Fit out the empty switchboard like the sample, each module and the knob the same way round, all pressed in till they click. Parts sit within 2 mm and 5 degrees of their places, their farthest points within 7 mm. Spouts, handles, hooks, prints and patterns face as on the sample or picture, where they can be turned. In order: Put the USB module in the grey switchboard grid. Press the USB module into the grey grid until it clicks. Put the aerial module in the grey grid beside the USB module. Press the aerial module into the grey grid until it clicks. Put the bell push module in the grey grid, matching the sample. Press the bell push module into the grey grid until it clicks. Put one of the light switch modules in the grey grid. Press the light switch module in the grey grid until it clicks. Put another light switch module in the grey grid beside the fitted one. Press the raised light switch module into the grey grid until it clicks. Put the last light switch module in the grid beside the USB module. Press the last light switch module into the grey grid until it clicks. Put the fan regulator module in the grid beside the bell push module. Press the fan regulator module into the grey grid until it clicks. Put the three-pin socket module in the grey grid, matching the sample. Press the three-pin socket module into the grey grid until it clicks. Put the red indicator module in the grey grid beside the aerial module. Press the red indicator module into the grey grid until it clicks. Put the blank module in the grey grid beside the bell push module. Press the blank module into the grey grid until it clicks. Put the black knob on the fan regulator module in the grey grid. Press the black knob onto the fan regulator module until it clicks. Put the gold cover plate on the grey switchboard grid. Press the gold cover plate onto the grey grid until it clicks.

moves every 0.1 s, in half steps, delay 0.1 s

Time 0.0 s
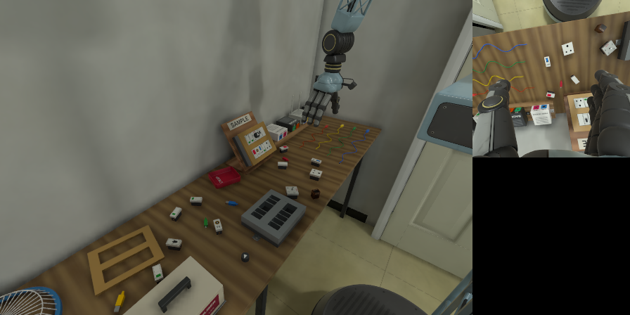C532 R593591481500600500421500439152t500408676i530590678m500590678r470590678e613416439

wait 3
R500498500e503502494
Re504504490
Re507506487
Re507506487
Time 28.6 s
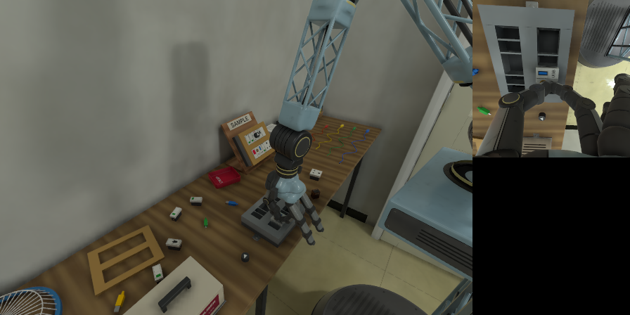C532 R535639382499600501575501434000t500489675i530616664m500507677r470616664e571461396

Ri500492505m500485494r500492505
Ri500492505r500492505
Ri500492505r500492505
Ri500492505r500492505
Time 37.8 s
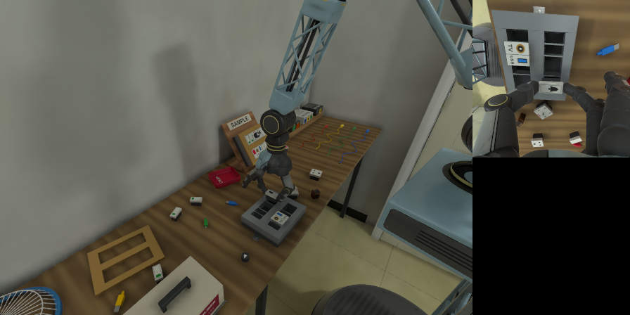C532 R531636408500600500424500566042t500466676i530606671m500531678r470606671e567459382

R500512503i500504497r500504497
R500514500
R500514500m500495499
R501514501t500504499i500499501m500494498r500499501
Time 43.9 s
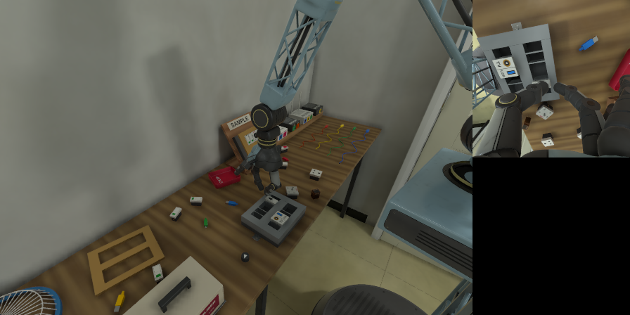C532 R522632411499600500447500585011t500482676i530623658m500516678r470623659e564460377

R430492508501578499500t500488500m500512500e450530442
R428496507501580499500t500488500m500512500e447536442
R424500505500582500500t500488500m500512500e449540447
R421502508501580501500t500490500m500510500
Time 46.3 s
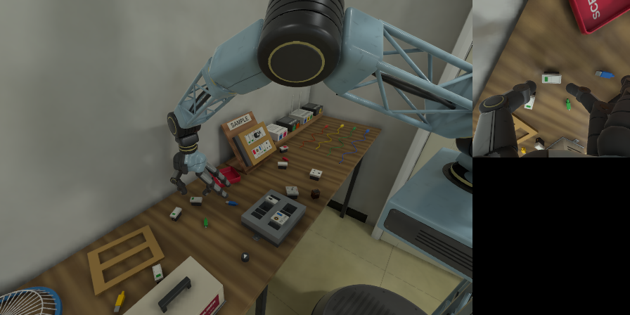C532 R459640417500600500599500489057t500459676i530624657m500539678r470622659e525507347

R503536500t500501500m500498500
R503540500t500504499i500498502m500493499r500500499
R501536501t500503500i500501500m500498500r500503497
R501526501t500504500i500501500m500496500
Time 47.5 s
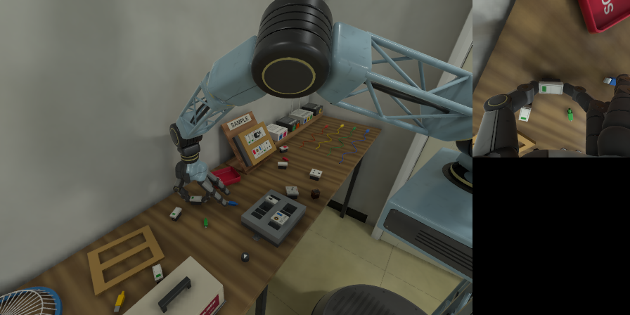C532 R460649417500600500600500490041t500466676i530618662m500530677r470616664e523512349

R514444494500484500500t500509498i500492506m500487497r500494504e518456487
R521440489500458500500t500507498i500492505m500489497r500493505e525444491
R531446485500432500500t500505499i500492505m500492498r500493504e531434502
R542452482500418500500t500504499i500494504m500494498r500497502e537426510
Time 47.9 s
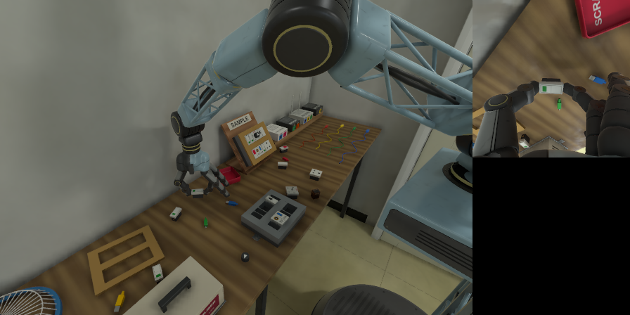C532 R463638415500600500599500513041t500467676i530608670m500531678r470608670e527503347

R552456477499416499500t500503499i500495503r500502499e543422510
R557468474499416499500i500499500m500494499r500501499e543428513
R560480474500416500500t500505499i500501499m500492498r500503498
R566492471500414500500t500508498i500498500m500489497r500501499
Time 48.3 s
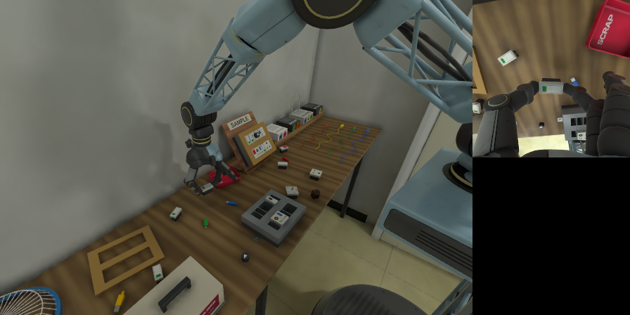C532 R474630411500600500574500568042t500466676i530603673m500531678r470606671e536487349

R571496468499414499500i500495502m500488497r500498501
R572498466500416497500i500494503
R571500468501416499500i500495503r500495503
R570500466499416499500i500496502m500489497r500495503
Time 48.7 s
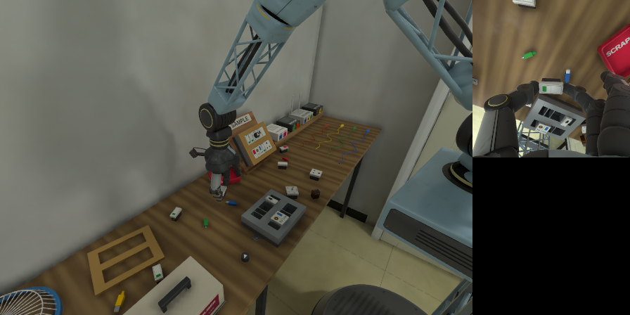C532 R488629404500600501520499598041t500467676i530598674m500531678r470605671e546474354

R568500471499416499500
R564500472499416499500
R561500472499416499500
R552500477499420499500
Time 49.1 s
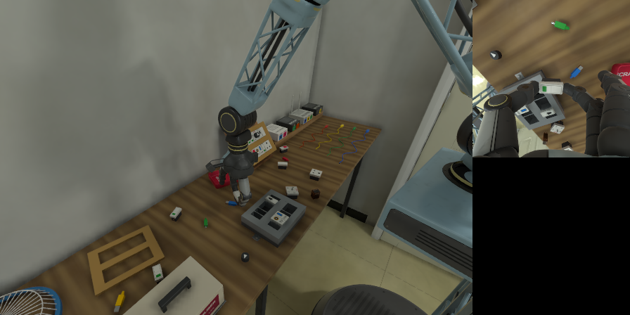C532 R502629397499600500458499591041t500467676i530595676m500531678r470601674e555464361

R542504482499430499500
R543514480499456499500
R547524479
R538526483500498500500
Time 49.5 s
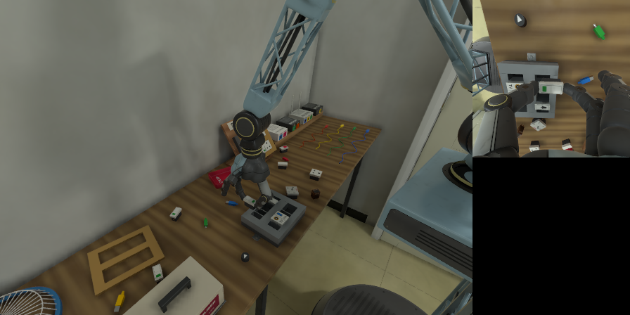C532 R512632393500600500425500566041t500467676i530595676m500531678r470601674e561460367

R522522491
R510514495
hold
hold
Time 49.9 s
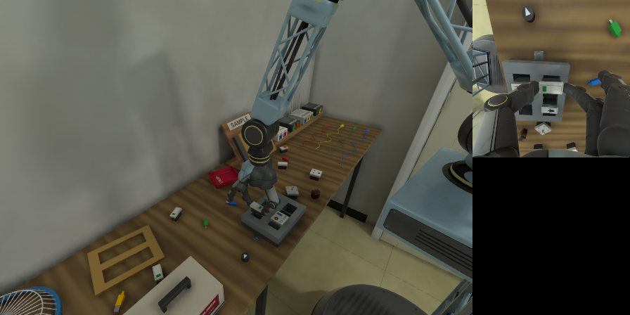C532 R517636391500600500425500566041t500467676i530595676m500531678r470601674e560461368

hold
R499508501t500507499i500499500m500490498
R499518501
R499520501
R501518501t500506499m500491498
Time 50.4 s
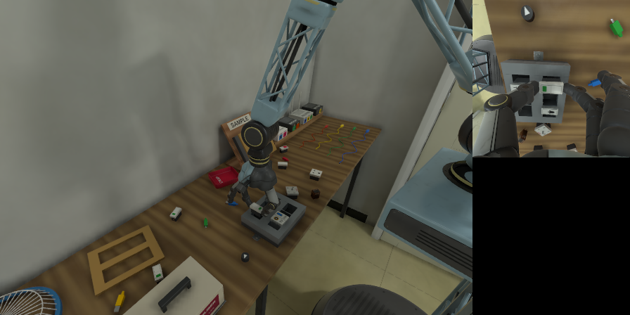C532 R516637391500600500425500566041t500467676i530594676m500531678r470601674e559462369

R501514501t500505499i500501500m500492498
R501512501t500504499i500504499m500494499r500501499
R500508500t500503499i500506497m500495499r500503498
Ri500508496r500504497
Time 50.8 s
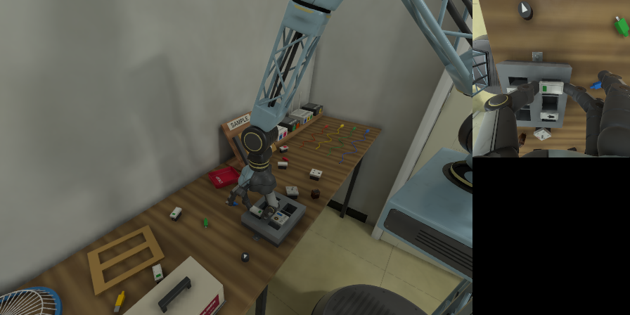C532 R516641391500600500425500566041t500467676i530596676m500531678r470601674e556465370

Ri500508495m500496499r500504497
Ri500507496m500494499r500504497
Ri500503499m500495499r500502499
Rt500501500i500498501m500498500r500499501
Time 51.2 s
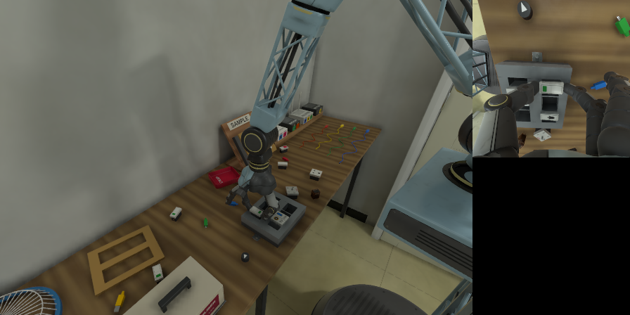C532 R516641391500600500425500566042t500467676i530605671m500532678r470606671e556465370

Rt500499500i500495503m500501500r500497502
Ri500496502
Rt500499500m500501500
Rt500498500m500501500
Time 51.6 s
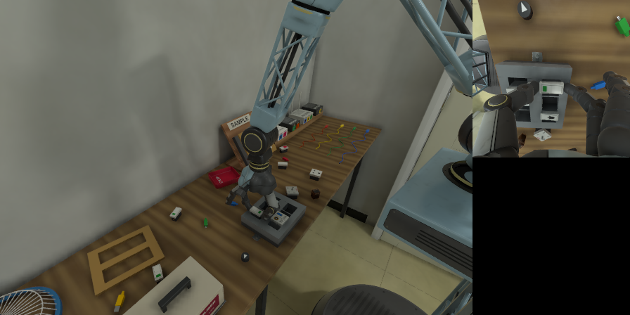C532 R516641391500600500425500566045t500465676i530602673m500533678r470604672e556465370

Rt500496500m500503500
Rm500503500
Ri500508496r500507496
Ri500514491r500513491
R500498500i500516489r500515489
